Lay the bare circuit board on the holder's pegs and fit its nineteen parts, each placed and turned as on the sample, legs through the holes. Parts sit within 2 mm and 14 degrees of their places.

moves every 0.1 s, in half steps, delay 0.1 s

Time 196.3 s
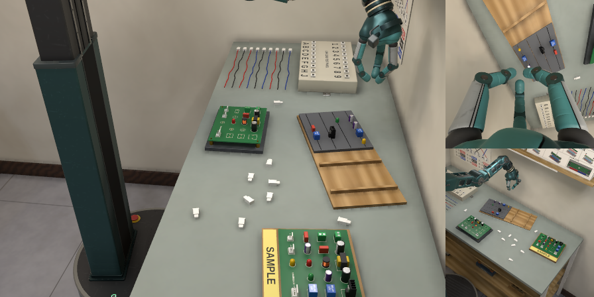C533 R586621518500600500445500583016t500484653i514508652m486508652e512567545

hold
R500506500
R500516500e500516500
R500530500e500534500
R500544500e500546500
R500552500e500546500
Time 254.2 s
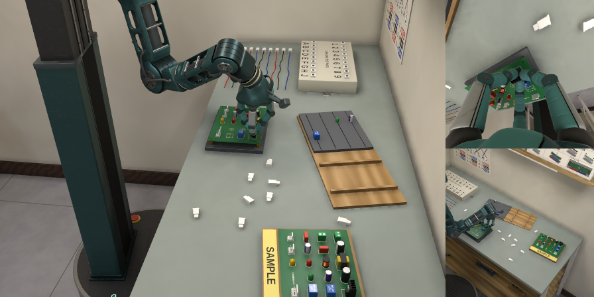C533 R512659522498599511406501467006t500487652i507504651m489506652e450629548

R501506502t500513494i490497495
R501508502i490497495
R501508502t500513493i490497495
Ri490497495
Ri491497495
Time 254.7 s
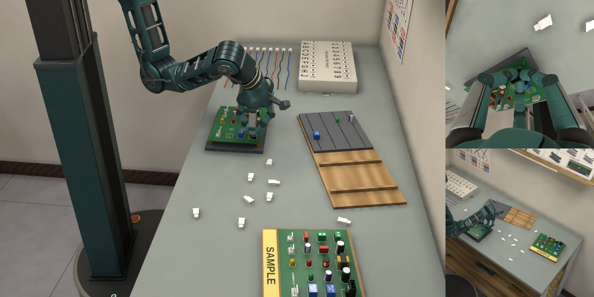C533 R512661522498599511406501467006t500487652i507504651m489506652e449629548

Ri491497495
Rt500510495i493498496m514492491
Rt500503499i498499499m505497498
Rt500499500i501500500m499500500
Rt500499500i501501500
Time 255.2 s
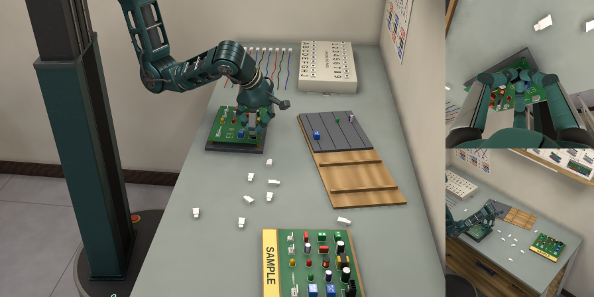C533 R512661522498599511406501467007t500487652i508504651m489507652e449629548

Rt500498499i502501500m499501499
Rt500498499i502501500m499501499
Rt500497499i503502500m498501499
Rt500498500m498501500
Ri504502500
